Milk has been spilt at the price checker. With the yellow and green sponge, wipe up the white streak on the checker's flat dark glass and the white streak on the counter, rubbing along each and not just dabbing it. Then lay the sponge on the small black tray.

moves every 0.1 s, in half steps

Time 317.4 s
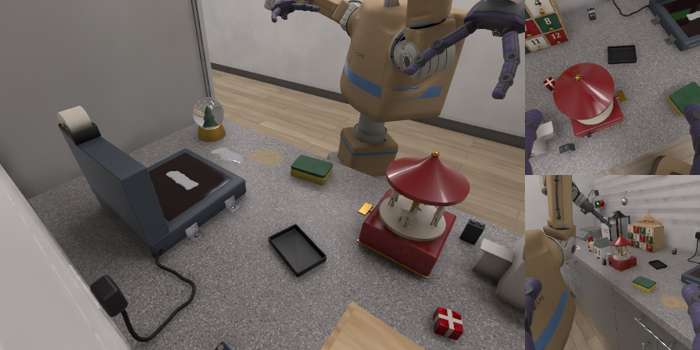C537 R529540520528509405405514473126t500426646i500574647e551534631 L582545369442573464449502586126t500575646i500426647e590483434

R502498500 L502498500
L497504504500504500500e501500504
L490512508500508500500e506498509
L477526514500516498500e508498510
L463542523501526496500e504500503
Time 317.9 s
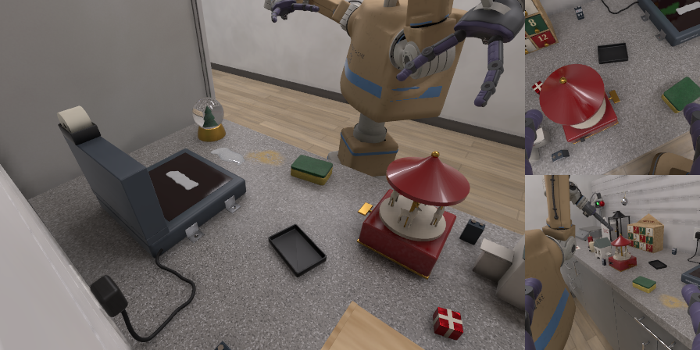C537 R529540520528509405405514473126t500426646i500574647e551534631 L577550371440574470457502590126t500575646i500426647e591482436

L451552529501534494500e489502485
L447558532501538494500
L446560534501538494500
L446560534501536494500
L446560534501536494500e462516464
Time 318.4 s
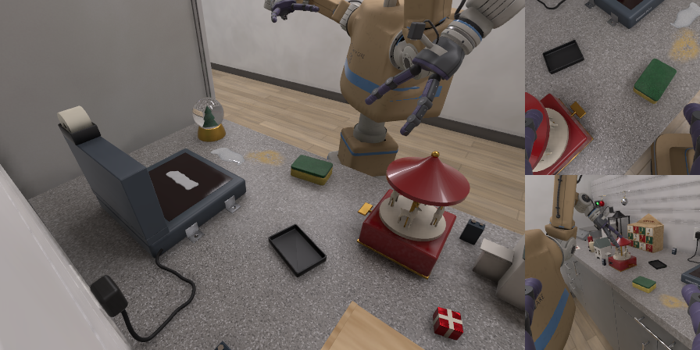C537 R529540520528509405405514473126t500426646i500574647e551534631 L562567381438578492491503600126t500575646i500426647e584484428

L444562534501538496500e474514468
L446560534501538496500e470518467
L444558534501538494500e454526466
L444558534501538494500e457526469
L444560534501538496500e461526470
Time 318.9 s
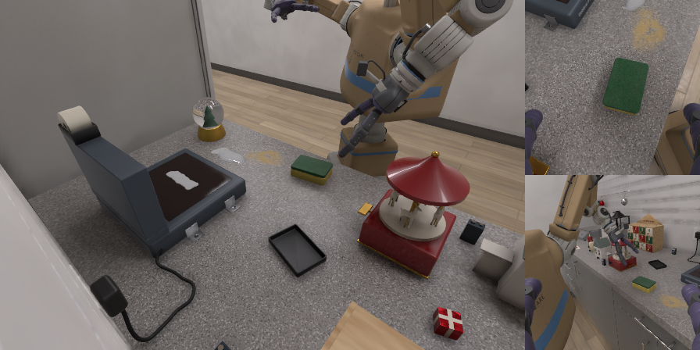C537 R529540520528509405405514473126t500426646i500574647e551534631 L546584392443581515528501596126t500575646i500426647e575490419

L446558534499536496500e454532476
L451552531499534496500
L458544526501528496500
L472528517500518498500
L488512510500510500500
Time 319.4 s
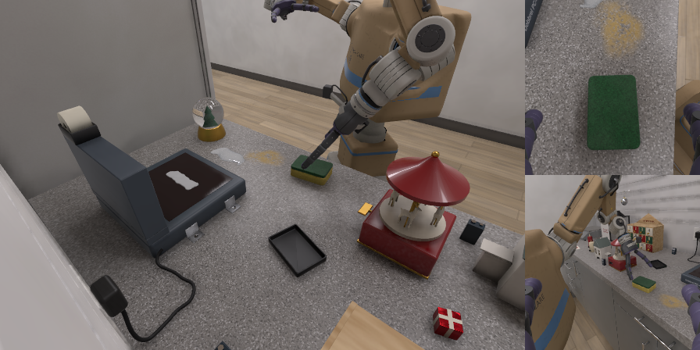C537 R529540520528509405405514473126t500426646i500574647e551534631 L535596398452583528550500586126t500575646i500426647e563499414

L497502504
hold
hold
hold
hold
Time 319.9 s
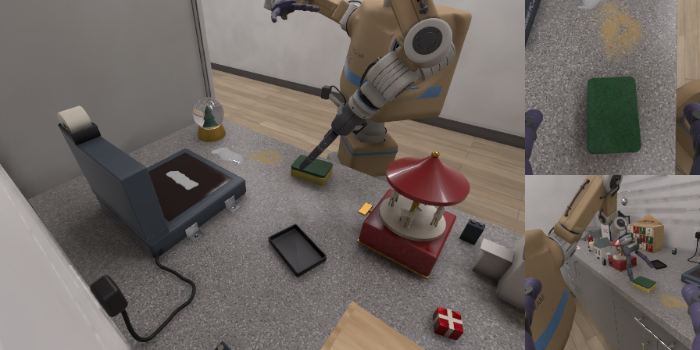C537 R529540520528509405405514473126t500426646i500574647e551534631 L534597399452583529552500586126t500575646i500426647e562499414

hold
L506496499
hold
L504496501
hold
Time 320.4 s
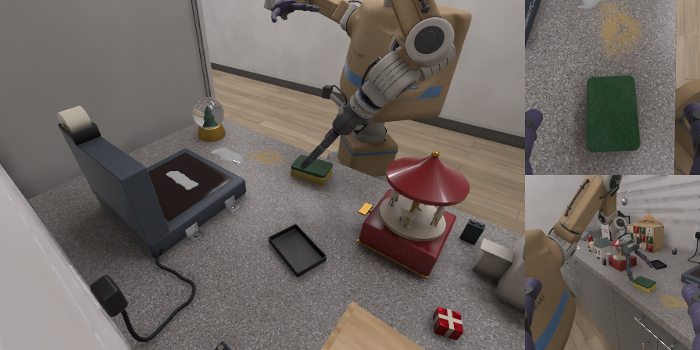C537 R529540520528509405405514473126t500426646i500574647e551534631 L535597399452583529552500586126t500575646i500426647e563499414

hold
L500504500t500493500i500507500
L498514502t500488500i500512500
L495530503t500488500i500512500
L495542503t500491500i500511500
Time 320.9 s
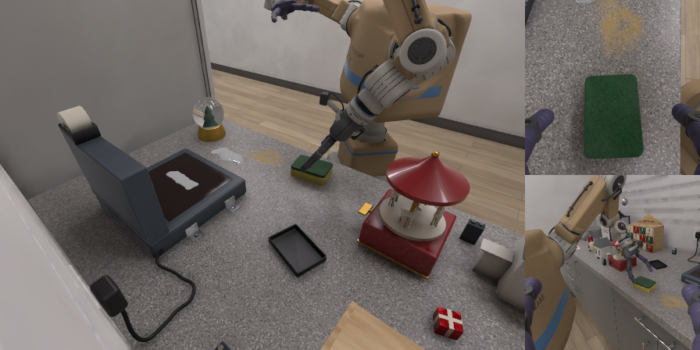C537 R529540520528509405405514473126t500426646i500574647e551534631 L534600399452583529552500586111t500564646i500437647e560502413

L495544503500498500500t500493500i500511500
L497538504t500495500i500511500
L500528502t500495500i500511500
L502518500t500494500i500511500
Lt500493500i500511500
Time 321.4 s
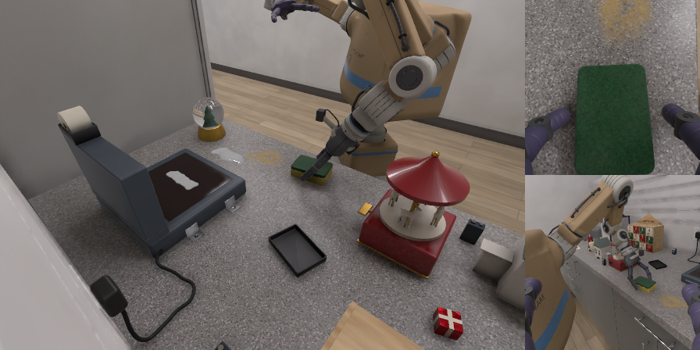C537 R529540520528509405405514473126t500426646i500574647e552534631 L533610400452583529551500586086t500554646i500452647e556509408

Lt500492500i500511500
Lt500492500i500512500
Lt500492500i500505500
Lt500492500i500505500
Lt500492500
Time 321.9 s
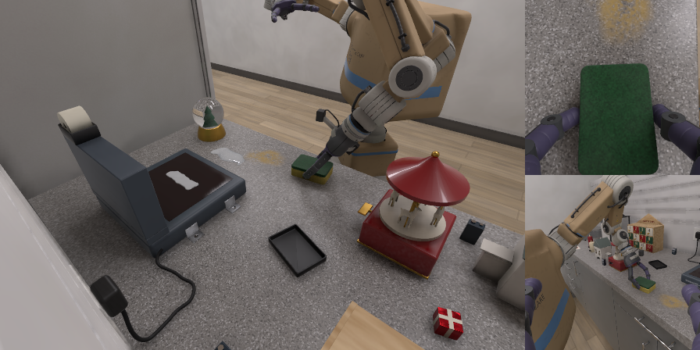C537 R529540520528509405405514473126t500426646i500574647e551534631 L533611400452583529551500586061t500542646i500464647e555509408

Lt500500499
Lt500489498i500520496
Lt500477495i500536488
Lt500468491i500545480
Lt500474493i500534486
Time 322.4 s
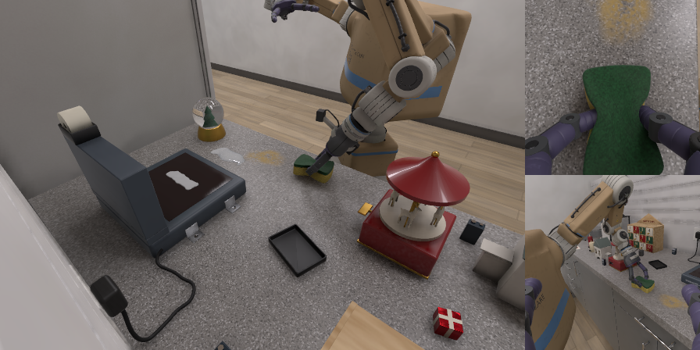C537 R529540520528509405405514473126t500426646i500574647e551534631 L533611400452583529551500586028t500529644i500484642e555509408

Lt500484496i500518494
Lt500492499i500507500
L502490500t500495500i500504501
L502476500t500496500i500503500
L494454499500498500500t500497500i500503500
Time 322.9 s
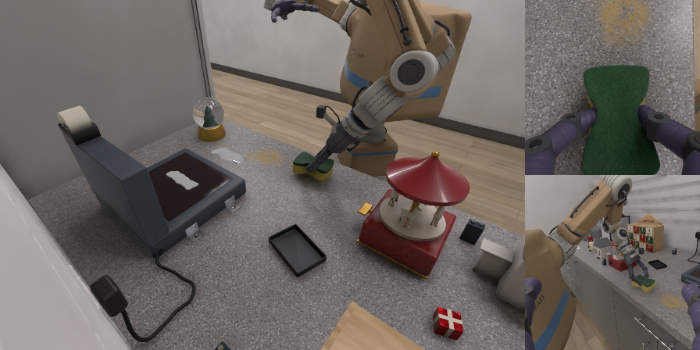C537 R529540520528509405405514473126t500426646i500574647e551534631 L532607399452583529551500586030t500528646i500482646e556507409

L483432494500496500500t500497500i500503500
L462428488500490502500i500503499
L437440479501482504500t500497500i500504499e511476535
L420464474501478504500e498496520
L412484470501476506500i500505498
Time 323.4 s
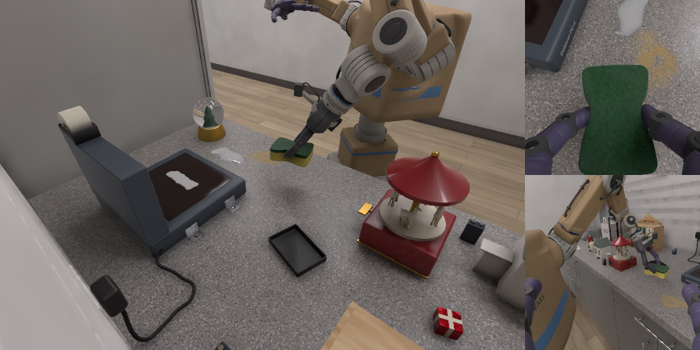C537 R529540520528509405405514473126t500426646i500574647e551534631 L516593394447582522538500593038t500531647i500477648e559500419

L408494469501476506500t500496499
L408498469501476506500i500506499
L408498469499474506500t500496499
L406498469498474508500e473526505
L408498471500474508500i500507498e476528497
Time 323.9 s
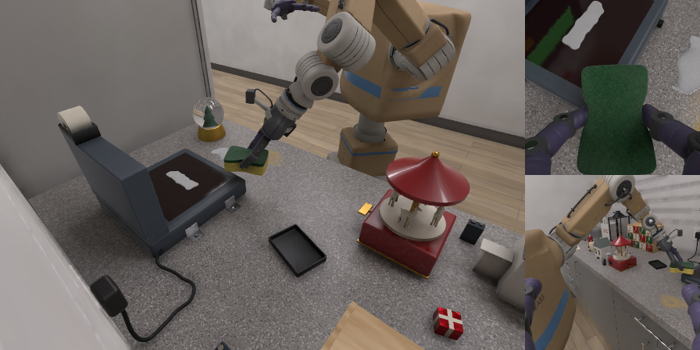C537 R529540520528509405405514473126t500426646i500574647e552534631 L492593386440580511518501598041t500532647i500475648e552507420

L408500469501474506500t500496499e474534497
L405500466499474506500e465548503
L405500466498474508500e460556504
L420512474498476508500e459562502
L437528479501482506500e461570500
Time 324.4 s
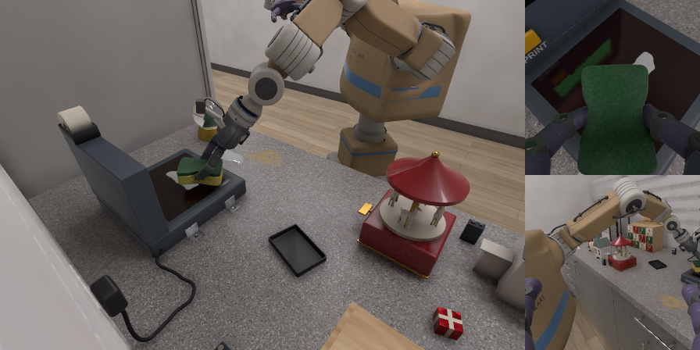C537 R529540520528509405405514473126t500426646i500574647e552534631 L467594378436577497495500600041t500532647i500475648e544519420

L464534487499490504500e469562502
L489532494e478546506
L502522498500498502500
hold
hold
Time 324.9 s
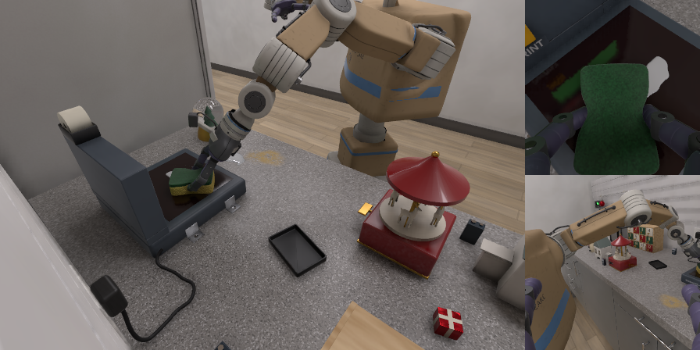C537 R529540520528509405405514473126t500426646i500574647e552534631 L461600377435575494490500600042t500532647i500474648e539528421

R502498498
L502502498
L492502509
L475502523
L455500540e486530518
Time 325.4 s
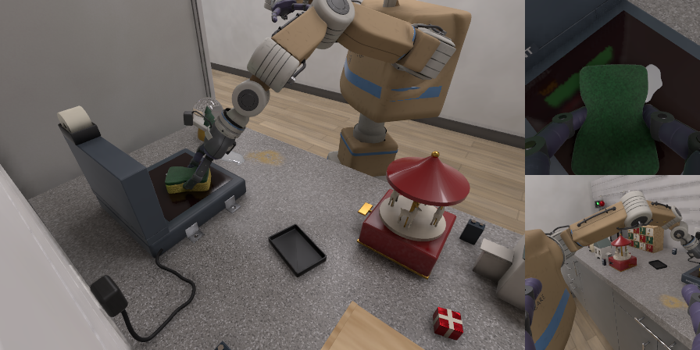C537 R529540520528509405405514473126t500426646i500574647e552534631 L457600380435575494490500599042t500532647i500474648e538529422

L445502550
L445502550
L455500542
L487500516
L524500484
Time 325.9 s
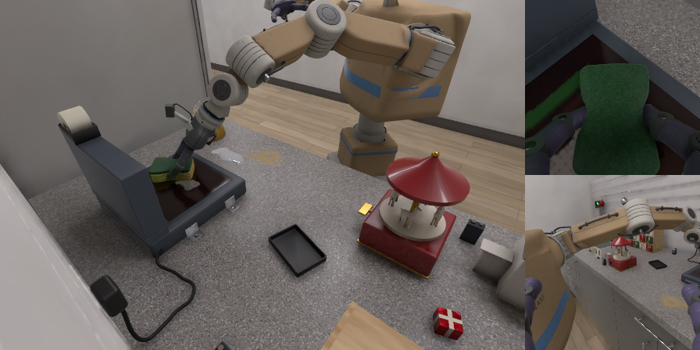C537 R529540520528509405405514473126t500426646i500574647e552534631 L447600389435576494490500600042t500532647i500474648e536535425

L548500463
L563502450
L561502449
L551500457
L524500480
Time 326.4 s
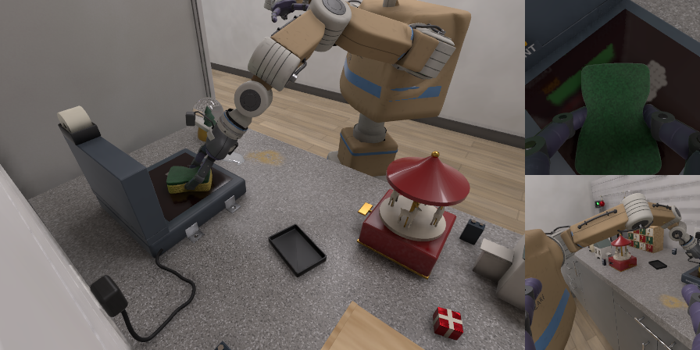C537 R529540520528509405405514473126t500426646i500574647e552534631 L460600378434575494490500600042t500533647i500474648e538531423

L487502512
L460502537
L443500550
L445500550
L455500542
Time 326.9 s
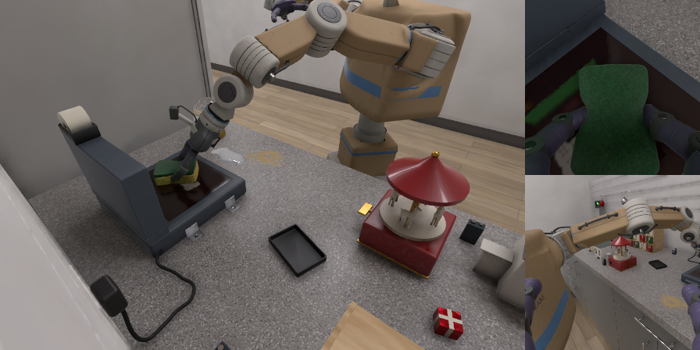C537 R529540520528509405405514473126t500426646i500574647e551534631 L449600386435576494490500599042t500532646i500474648e536534425

L484500517
L521500486
L546498462e508482491
L563500450
L561500449
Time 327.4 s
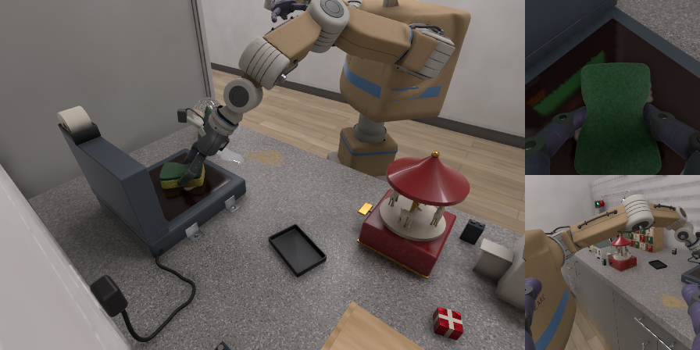C537 R529540520528509405405514473126t500426646i500574647e552534631 L456600381434575494490500600042t500533647i500474648e537532425

L551500457
L534500474
L517500487
hold
hold
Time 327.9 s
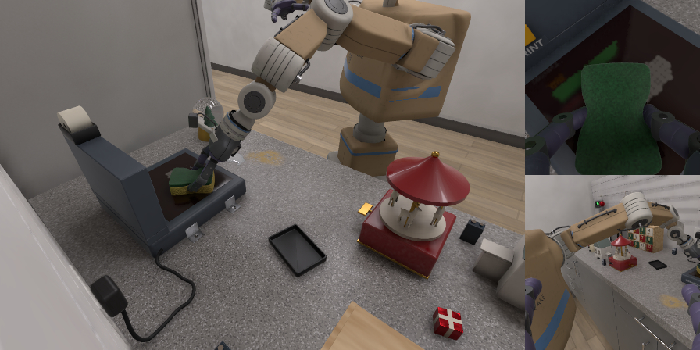C537 R529540520528509405405514473126t500426646i500574647e552534631 L461600376435575494490500600042t500533647i500474648e538530422

L504488501
L507476506500502500500
L516464524500508500500
L528460542498516500500
L542472564500524500500
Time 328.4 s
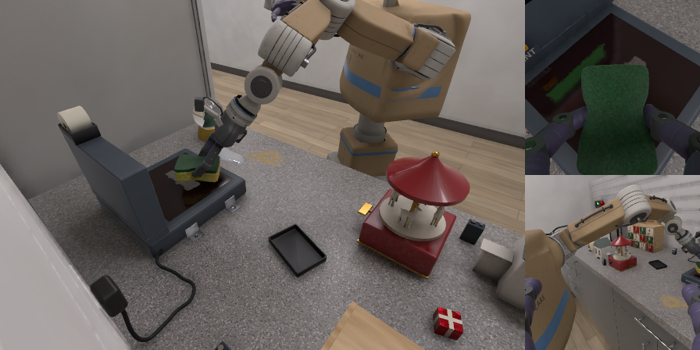C537 R529540520529509405405514473126t500426646i500574647e552534631 L465594381434575497496500600042t500533647i500474648e539525426

L550488577500528500500
L551496582500528498500e506480540
L551498582500530498500e512472529
L551500582502530500500e521462518
L551506582502530498500e520466514
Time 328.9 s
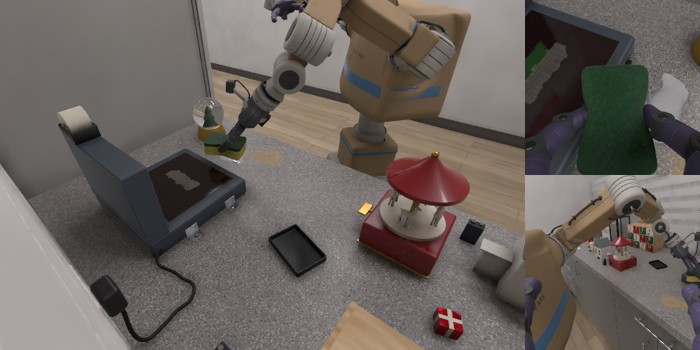C537 R529540520529509405405514473126t500426646i500574647e552534631 L479593406436575516525500597042t500533647i500474648e543517437

L545528570500526498500e506490511
L534552554500520498500e493512503
L520568531500512498500
L508572510
L504554499502502500500
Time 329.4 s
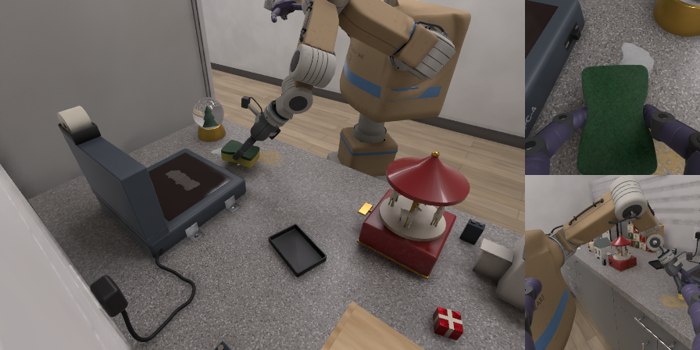C537 R529540520528509405405514473126t500426646i500574647e551534631 L485609416439576524537500593042t500533647i500474648e541520438

L502534500
L487514516
L469504532
L454500548
L446500554
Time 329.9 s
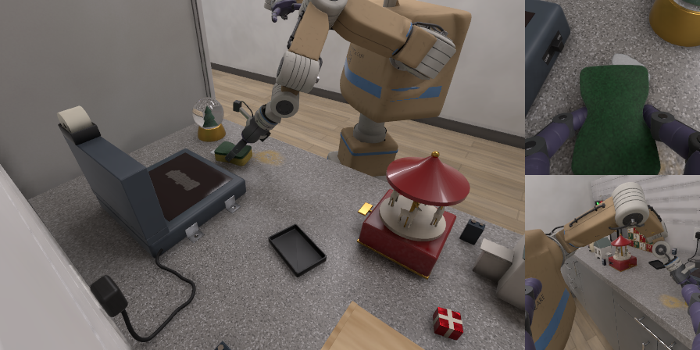C537 R529540520528509405405514473126t500426646i500574647e551534631 L477612423439575525537500593042t500532646i500474648e539525442

L451500551e499510535
L463498540e501506525
L494498509
L525498477
L548500453
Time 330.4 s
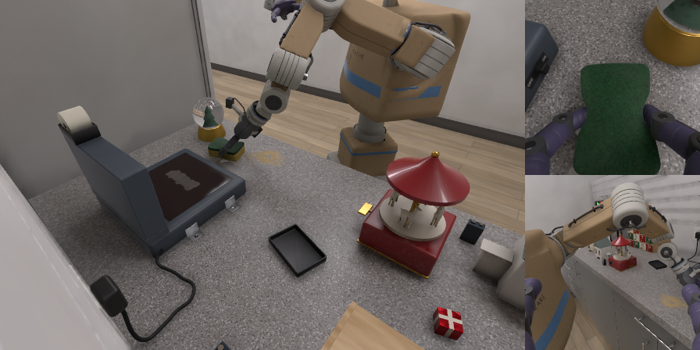C537 R529540520528509405405514473126t500426646i500574647e552534631 L474612428439575525537500593042t500533647i500474648e539525446

L559500442
L555500448
L542500462
L512500490
L480498520
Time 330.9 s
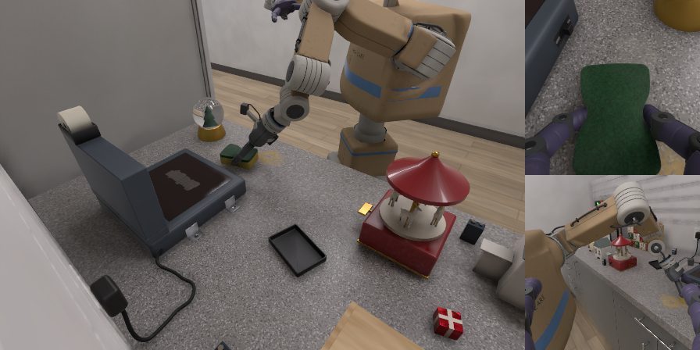C537 R529540520528509405405514473126t500426646i500574647e552534631 L483612418439575524537500593042t500533646i500474648e539524438

L456498544e499506535
L446500554e500508541
L449498551e499512536
L464498538e499512526
L496500507e499504506
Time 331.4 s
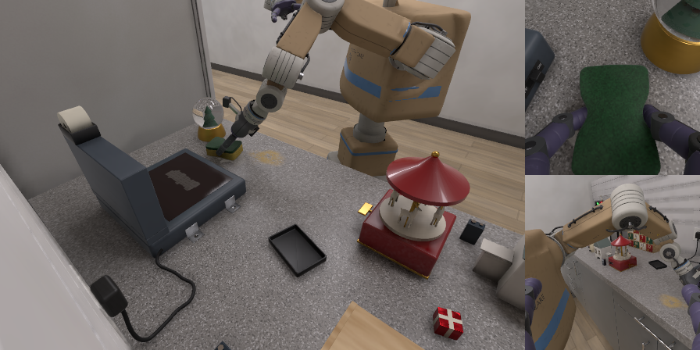C537 R529540520528509405405514473126t500426646i500574647e551534631 L471612430439576525537500593042t500532646i500474648e539526447

L527500477
L548498453
L559500442
L556500446
L546500456
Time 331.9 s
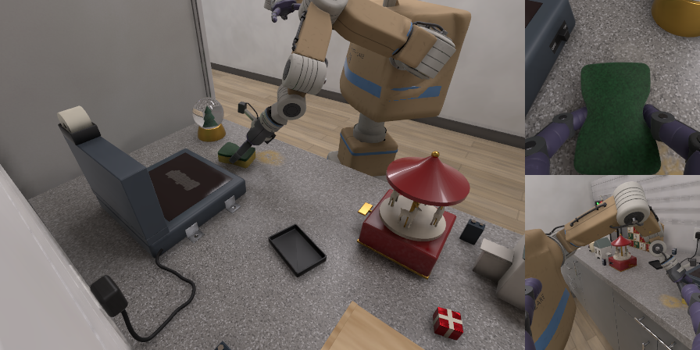C537 R529540520528509405405514473126t500426646i500574647e552534631 L482612419439575525537500593042t500533647i500474648e539524439

L528500475
hold
hold
hold
L505486495
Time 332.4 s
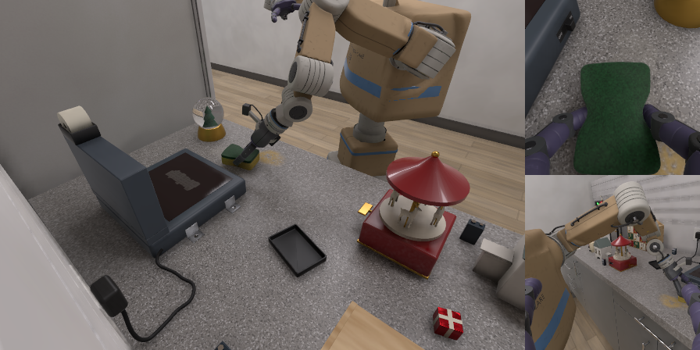C537 R529540520528509405405514473126t500426646i500574647e551534631 L485612416439575525537500593042t500533647i500474648e539524437

L506468493500498500500
L507442487500490500500e520462512
L512424480500482500500e529450520
L518434471500472500500e527458528
L520452463500466500500
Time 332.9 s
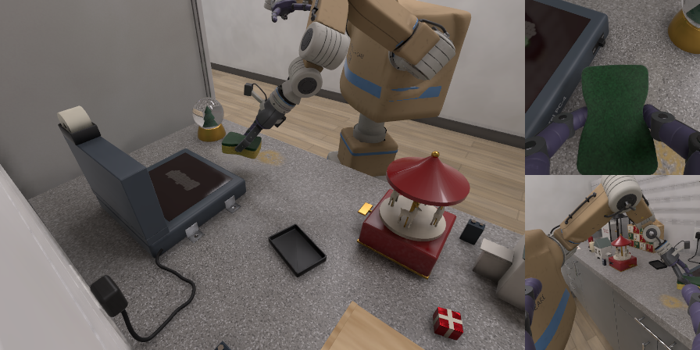C537 R529540520529509405405514473126t500426646i500574647e552534631 L488597411436575514521500598042t500533647i500474648e545514441

L518470461500464498500
L518480461500462498500
L520486461500462500500e511492525
L520490459500464500500e515482515
L520496459500464500500e517478507
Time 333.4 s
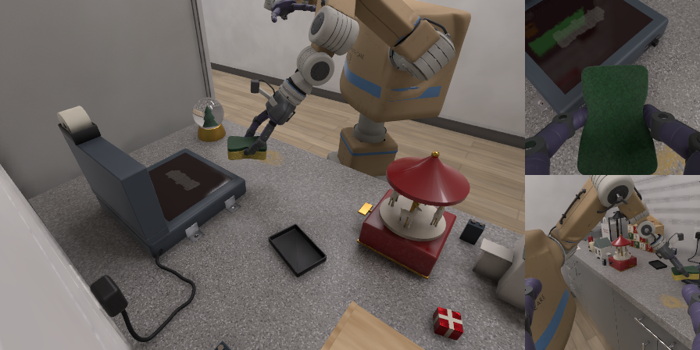C537 R529540520529509405405514473126t500426646i500574647e551534631 L492593400435576494490499599042t500533647i500474648e549509447

L520498461500464500500e517480507
L520498461500464500500e514488511
L518498461498464500500e510492512
L518498461498462498500e508494512
L519496459500462500500e507494507
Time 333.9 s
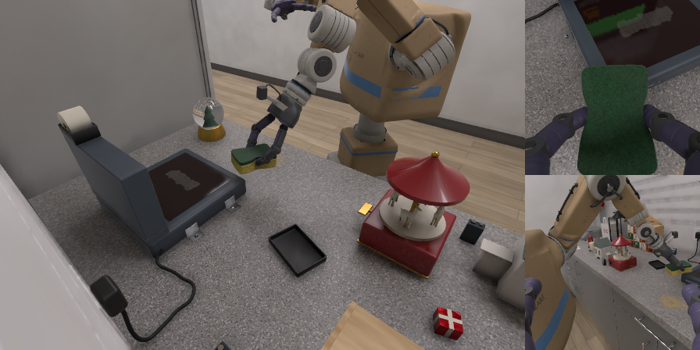C537 R529540520528509405405514473126t500426646i500574647e552534631 L497593389442576472456499590042t500533647i500474648e553505449

L518498461500464500500e503500505
L519498459500462500500e499500504
L518496461500462500500e495506505
L518498461500464500500e493508503
L519498459498464500500e490512500
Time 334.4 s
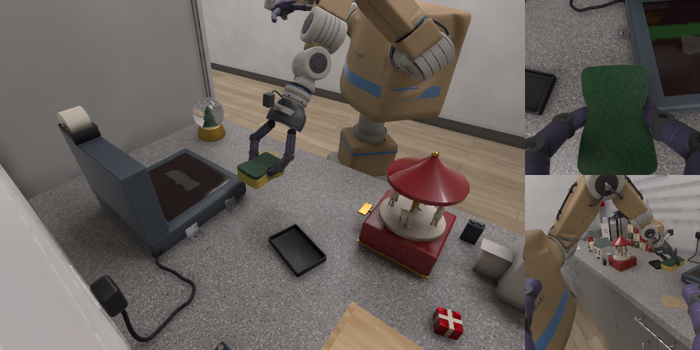C537 R529540520528509405405514473126t500426646i500574647e551534631 L502593376456576452426499567042t500533647i500474648e553505449

L519498459498462500500e486514499
L519498459500462500500e484516497
L519498459500464498500e483520494
L519498459500462498500e478526496
L516498460500464500500
